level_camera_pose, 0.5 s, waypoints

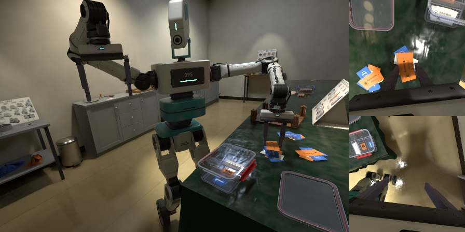R -236 86 577, 0 100 0, -93 0 -37, 128. L 454 407 723, -3 100 -2, -91 -2 42, 54. Base. Camera 464, -2 30 95, 100 8 0
R441522394500600500407500463128 L613602431497600498409498542054 B500500500

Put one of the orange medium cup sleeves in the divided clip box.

L591587404498600499475500597044
